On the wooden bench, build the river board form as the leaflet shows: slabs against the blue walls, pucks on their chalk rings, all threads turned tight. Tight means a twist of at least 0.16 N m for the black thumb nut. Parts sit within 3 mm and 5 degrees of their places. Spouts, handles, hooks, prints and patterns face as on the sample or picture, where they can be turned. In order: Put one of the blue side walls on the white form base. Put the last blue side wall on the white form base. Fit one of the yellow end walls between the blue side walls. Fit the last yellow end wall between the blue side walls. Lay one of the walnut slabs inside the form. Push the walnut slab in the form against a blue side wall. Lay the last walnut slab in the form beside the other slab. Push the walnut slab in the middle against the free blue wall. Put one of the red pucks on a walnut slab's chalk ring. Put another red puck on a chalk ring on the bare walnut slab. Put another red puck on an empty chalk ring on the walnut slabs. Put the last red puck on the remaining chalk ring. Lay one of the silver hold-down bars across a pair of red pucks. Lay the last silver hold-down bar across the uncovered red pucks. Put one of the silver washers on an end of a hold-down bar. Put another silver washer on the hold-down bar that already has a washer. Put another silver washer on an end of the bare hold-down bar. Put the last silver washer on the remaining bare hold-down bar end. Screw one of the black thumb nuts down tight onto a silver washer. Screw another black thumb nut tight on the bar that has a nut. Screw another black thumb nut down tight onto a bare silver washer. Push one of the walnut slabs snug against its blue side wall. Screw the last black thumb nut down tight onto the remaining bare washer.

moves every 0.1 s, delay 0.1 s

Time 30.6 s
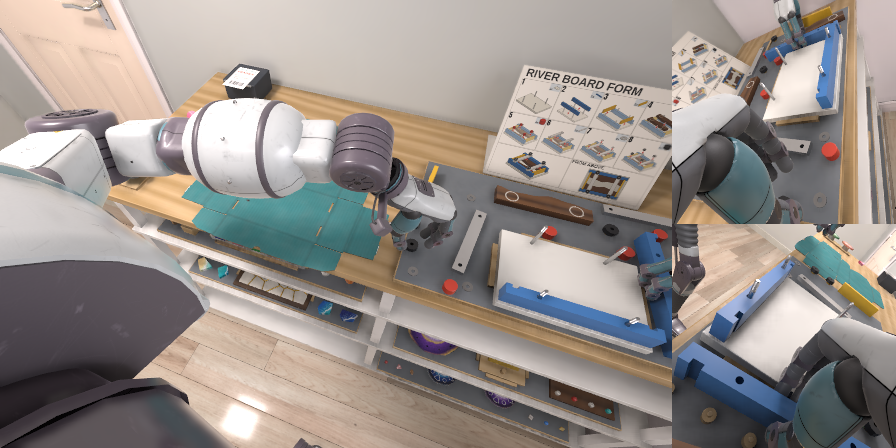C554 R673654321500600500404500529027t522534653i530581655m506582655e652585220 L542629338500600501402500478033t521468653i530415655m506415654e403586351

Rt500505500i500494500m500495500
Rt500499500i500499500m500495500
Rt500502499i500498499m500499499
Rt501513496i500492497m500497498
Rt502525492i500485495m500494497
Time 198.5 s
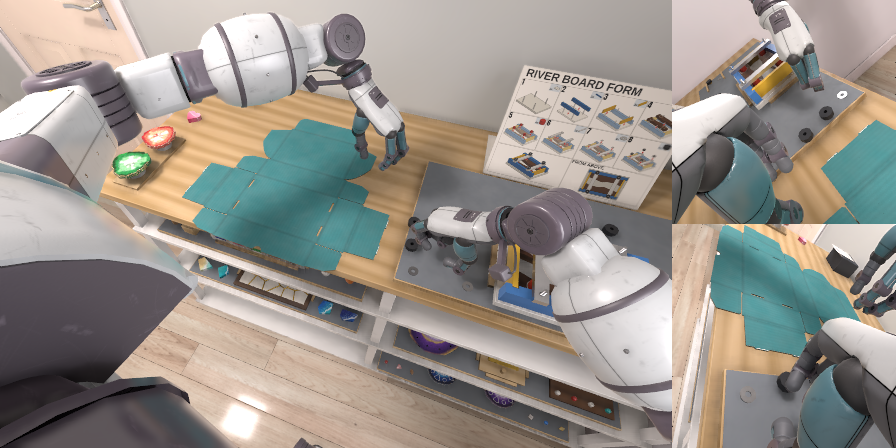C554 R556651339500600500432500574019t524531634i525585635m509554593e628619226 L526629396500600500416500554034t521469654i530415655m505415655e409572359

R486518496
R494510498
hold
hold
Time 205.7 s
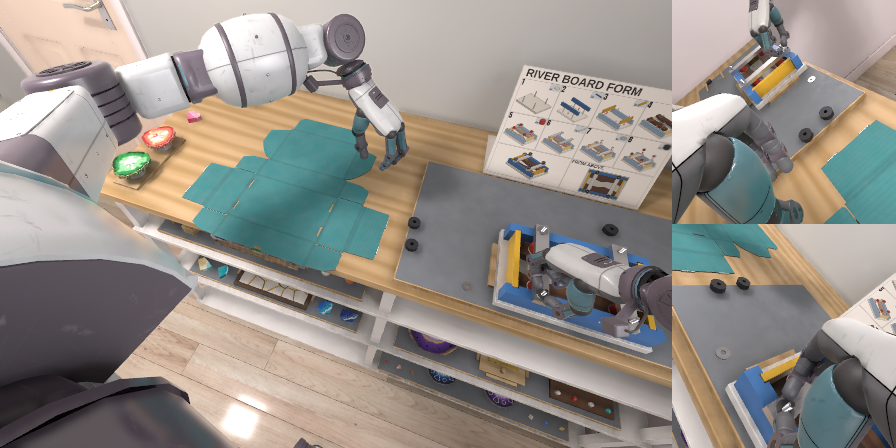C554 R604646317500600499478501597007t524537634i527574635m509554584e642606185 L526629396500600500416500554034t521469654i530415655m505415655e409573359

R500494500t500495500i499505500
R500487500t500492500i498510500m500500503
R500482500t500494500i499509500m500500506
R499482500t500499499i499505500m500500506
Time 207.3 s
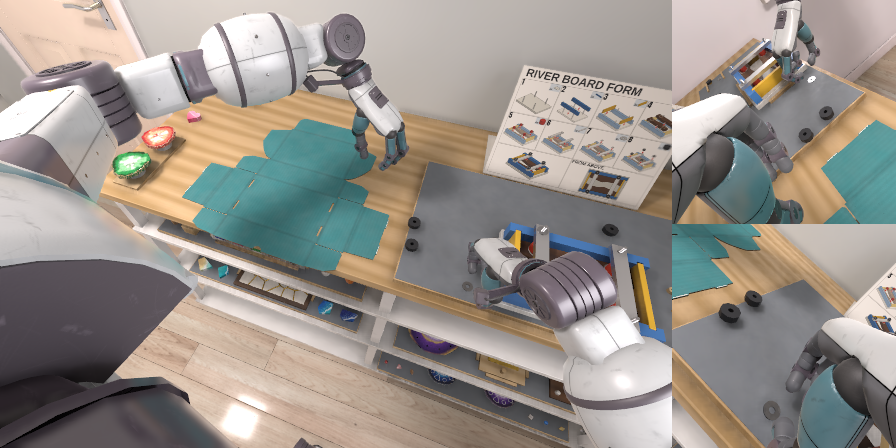C554 R577657327500600500504500600018t524531633i525585635m509554593e624627200 L526629396500600500416500554034t521469654i530415655m505415655e409572359

R500500500
hold
hold
R498506502500501500500
R496512504
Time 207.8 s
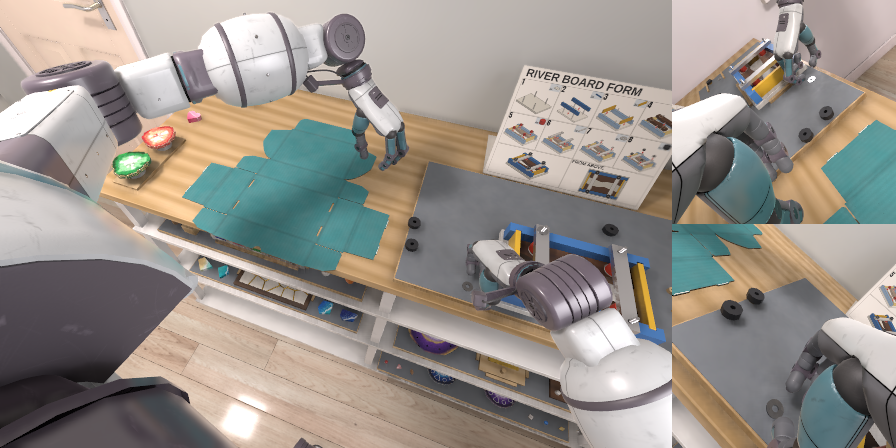C554 R577658327500600500504500600018t524531633i525585635m509554593e624627200 L526629396500600500416500554034t521469654i530415655m505415655e409572359

R495515503
R498511501
R500507500
hold
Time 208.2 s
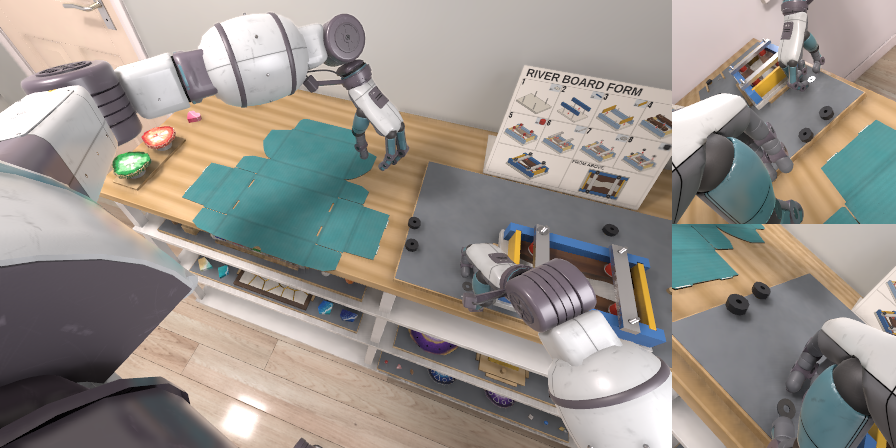C554 R576663328500600500505500600018t524531633i525585635m509554593e622629200 L526629396500600500416500554034t521469654i530415655m505415655e409572359

hold
hold
Rt500503500i500497500
Rt500505500i501496500
Ri501496500
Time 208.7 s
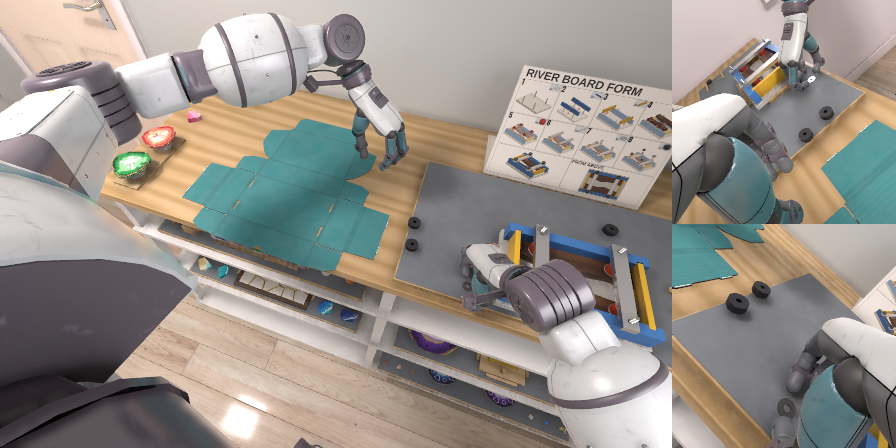C554 R576663328500600500505500600016t524533633i526584635m509554593e621629200 L526629396500600500416500554034t521469654i530415655m505415655e409573359

Ri501496500
Ri500496501
Rt500501501i500496501
Rt500502500i500496500
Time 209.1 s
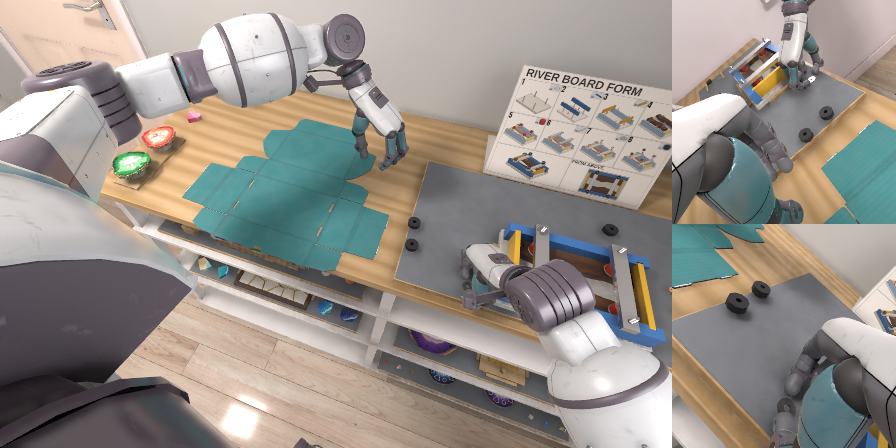C554 R576663328500600500505500600010t524536633i526579635m509554593e621629200 L526629396500600500416500554034t521469654i530415655m505415655e409573359

Rt500503500i501495500
Rt500503500i501495500
Rt500503500
Rt500499500i499500500
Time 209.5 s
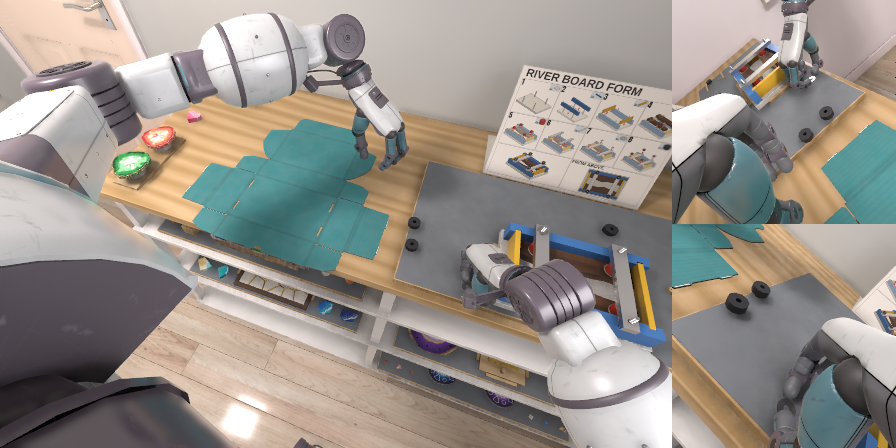C554 R576663328500600500505500600006t524539634i527575635m509554593e621629200 L526629396500600500416500554034t521469654i530415655m505415655e409573359

Rt500501499i500498499m500500499
Rt500502498m500499496
Rt500503499i500496499
Rm500500496
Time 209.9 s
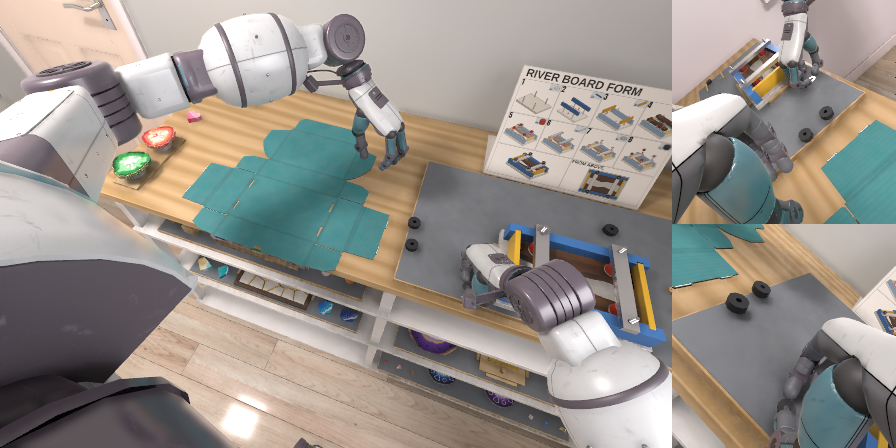C554 R576663328500600500505500600006t524539633i527575635m509554590e621629200 L526629396500600500416500554034t521469654i530415655m505415655e409573359

Rm500500496
Rt501504499i501496499m500500496
Rm500500496
hold
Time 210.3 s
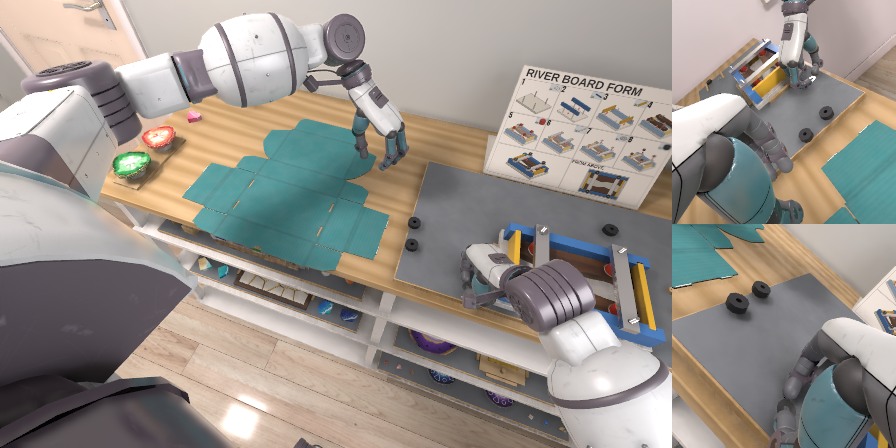C554 R576663328500600500505500600005t524539633i527575635m509554585e621629200 L526629396500600500416500554034t521469654i530415655m505415655e409572359

R500500500m500501497
R500497500
R500493500
R500486500t500504498m500501498
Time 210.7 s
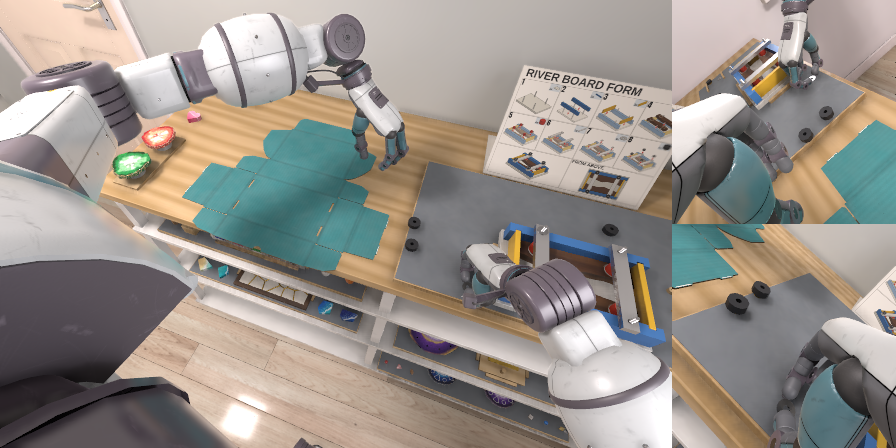C554 R576662328500600500505500600006t524539634i527574635m509555582e621629200 L526629396500600500416500554034t521469654i530415655m505415655e409573359

R502480499500501500500
R507474497500504500500
R515470494500507500500
R525467490499512500500
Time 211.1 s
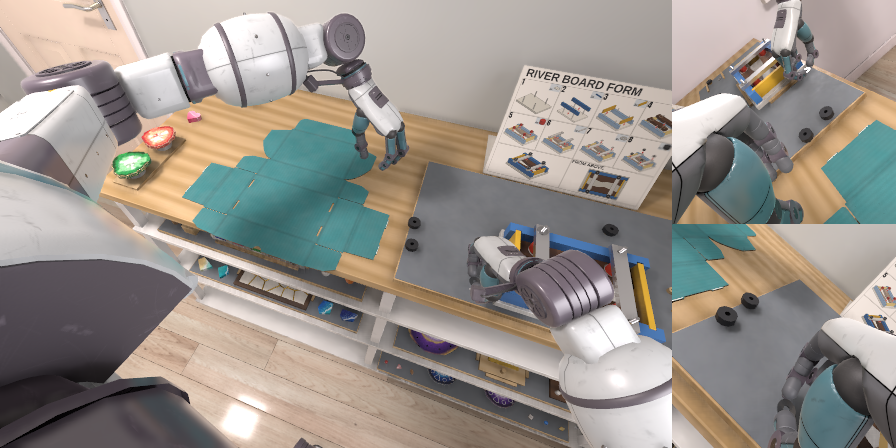C554 R578654327500600500508500600006t524539634i527574636m509555580e623628201 L526629396500600500416500554034t521469654i530415655m505415655e409572359

R534465487499516500500
R539470484500518500500
R542477483500519499500
R543488483499520499500e508492485
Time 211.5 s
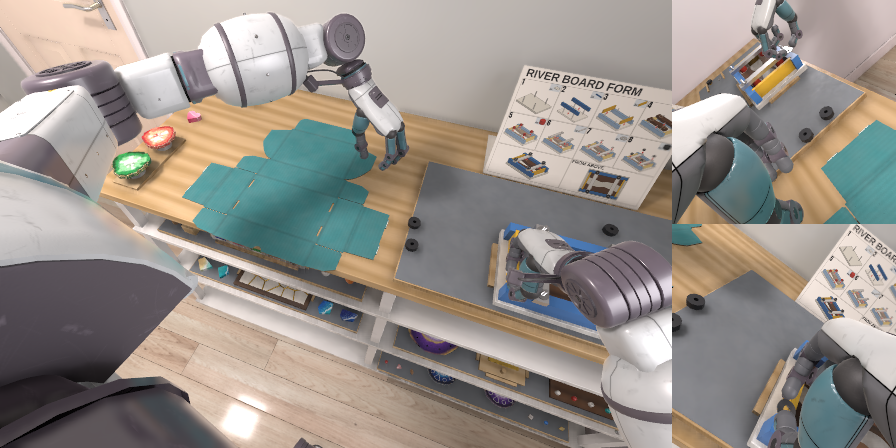C554 R591641322500600500529500596006t524539634i527574636m509555580e627624198 L526629396500600500416500554034t521469654i530415655m505415655e409572359

R543495483499521500500e506493484
R542500483499521500500e504495483
R542500483500520499500
R542501483500520499500
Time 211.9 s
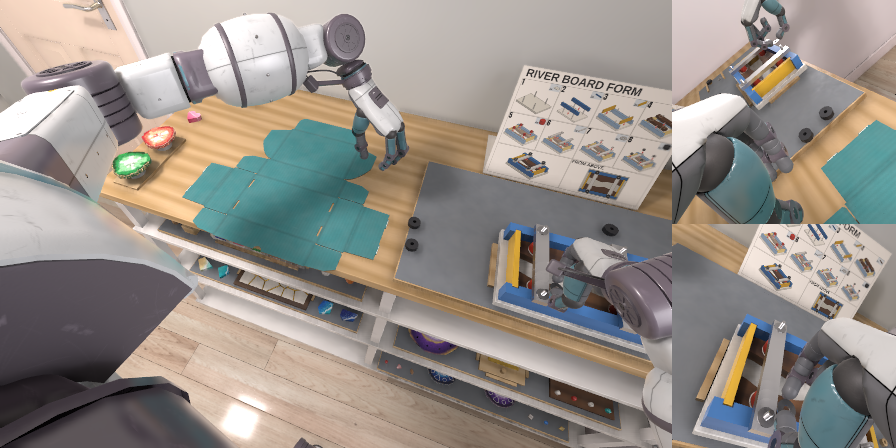C554 R608638315500600499555501583006t524539634i527574636m509555580e630622192 L526629396500600500416500554034t521469654i530415655m505415655e409573359

R543501483500520499500
R543501483499520499500
R542501484499520499500
R537500486499518499500e503496494
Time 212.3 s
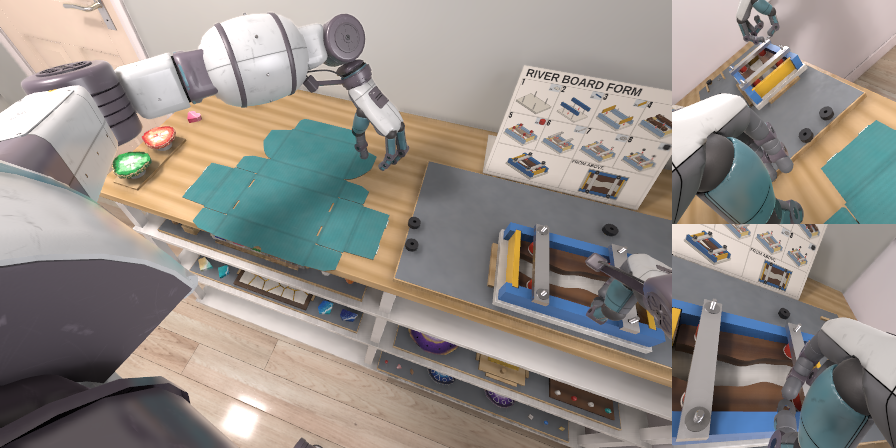C554 R626638309500600500576500565006t524539634i527574636m509555580e630621185 L526629396500600500416500554034t521469654i530415655m505415655e409573359

R532501487499516499500
R525501490500512499500
R518502493500508500500
R510503496500505500500
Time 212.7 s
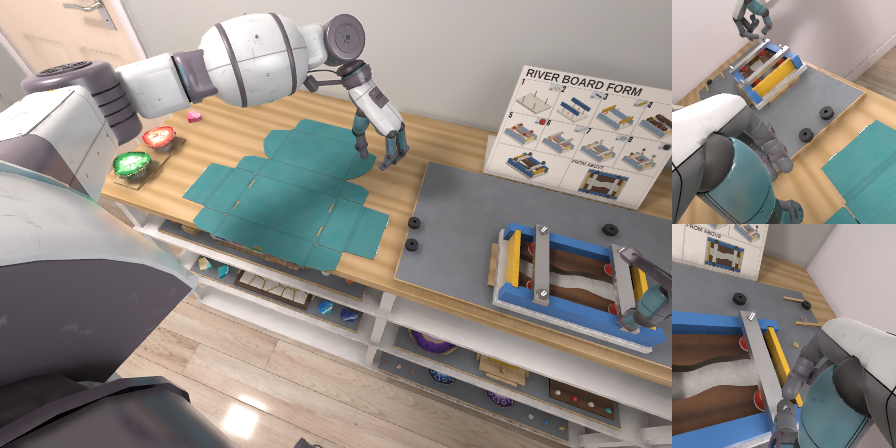C554 R638639304500600500587500549006t524539634i527574636m509555580e631620183 L526629396500600500416500554034t521469654i530415655m505415655e409573359

R504505499
R500505500
hold
hold
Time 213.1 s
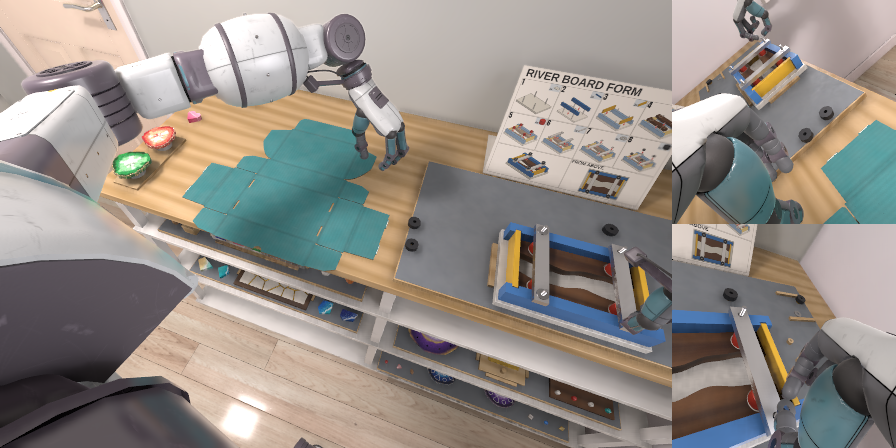C554 R640640304500600500589500546006t524539634i527574636m509555580e630620182 L526629396500600500416500554034t521469654i530415655m505415655e409573359

hold
R500501500499500501500
R501501500498500503500
R501503501
R500505501
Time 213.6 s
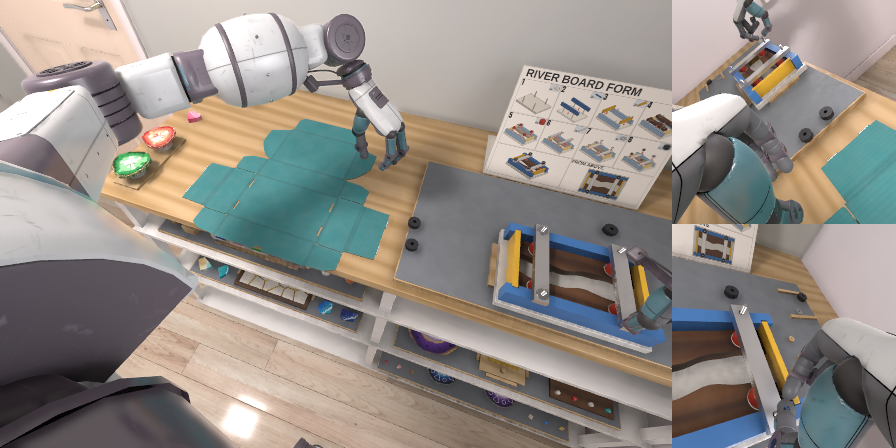C554 R640640304498600498589503546006t524539634i527574636m509555580e630620183 L526629396500600500416500554034t521469654i530415655m505415655e409573359

R500507500500500501500
R500506499
R500506500
R500506500
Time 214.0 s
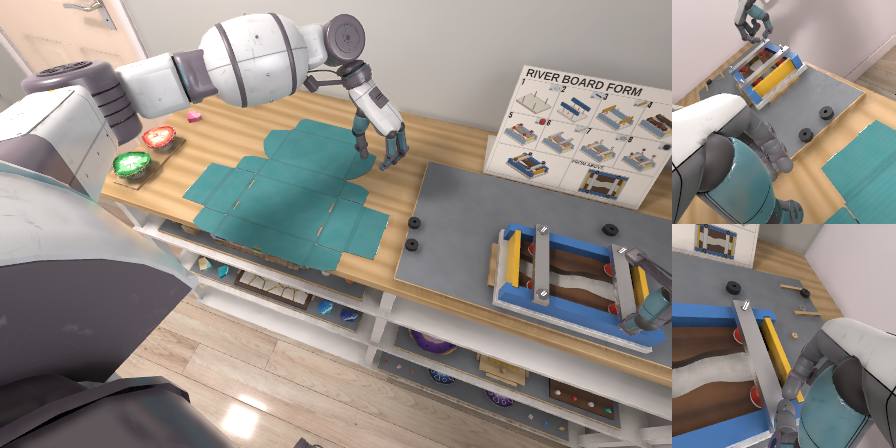C554 R640643304497600498589504546006t524539633i527574636m509555580e630621183 L526629396500600500416500554034t521469654i530415655m505415655e409573359

R500507500
R500506500
R499505500
Rt501504499
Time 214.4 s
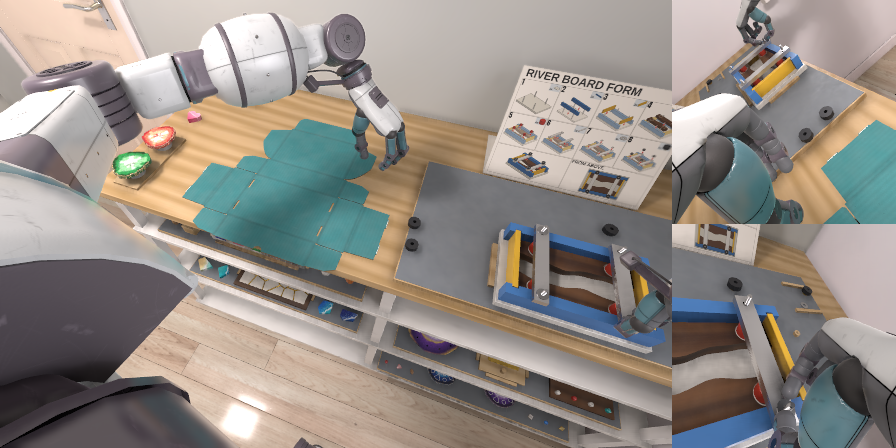C554 R640645304497600498589504546006t524539633i527574636m509555580e629621182 L526629396500600500416500554034t521469654i530415655m505415655e409573359

hold
R500501500
hold
Rt501503499i500497499
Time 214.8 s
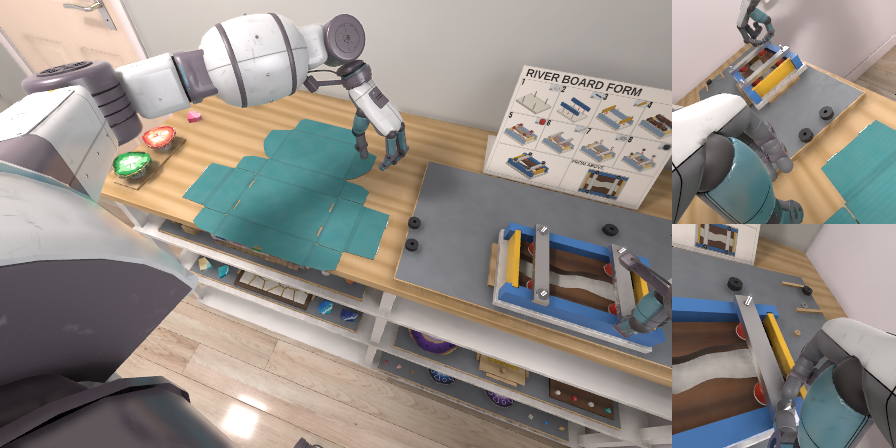C554 R640645304497600498589504546006t524539634i527574635m509555580e629621182 L526629396500600500416500554034t521469654i530415655m505415655e409573359

R500501500500499500500t500501500i500499500
Rt500499500i500501500
hold
Ri500502500
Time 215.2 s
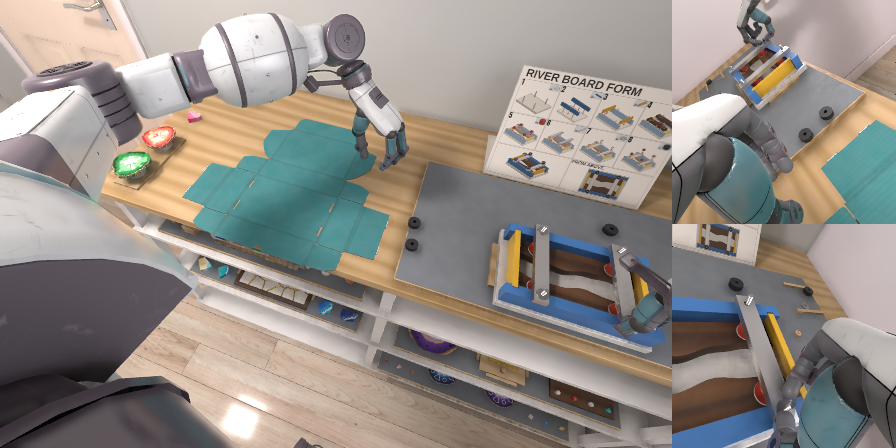C554 R640646304497600498588504547007t524538634i527574635m509555580e629621182 L526629396500600500416500554034t521469654i530415655m505415655e409573359

Rt500498500
R500499500t500496500i499505501
R500494500t500493500i499510501m500499504
R500487500t500494499i498513500m500500507
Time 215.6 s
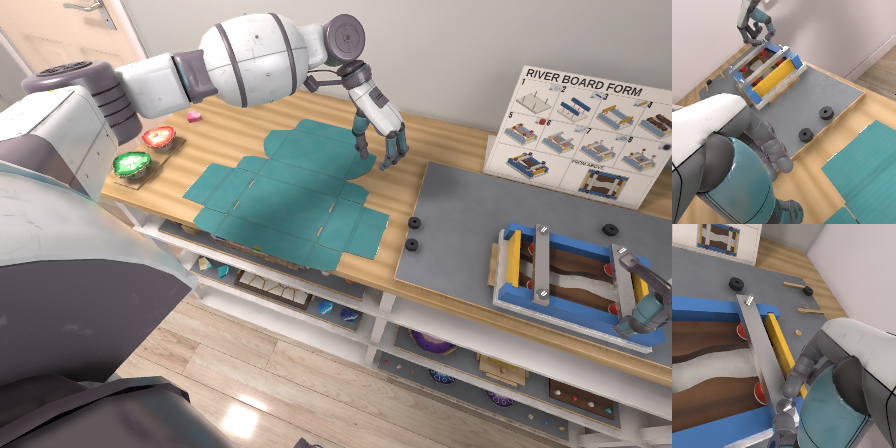C554 R639645304497600498588504547011t524535634i527578635m509555580e629621181 L526629396500600500416500554034t521469654i530415655m505415655e409573359

R500482500t500497500i499506500m500499509
R502482501m500500507
R506488503500502500500i500498500m500500505e507495508
R513495507500504500500e505497511
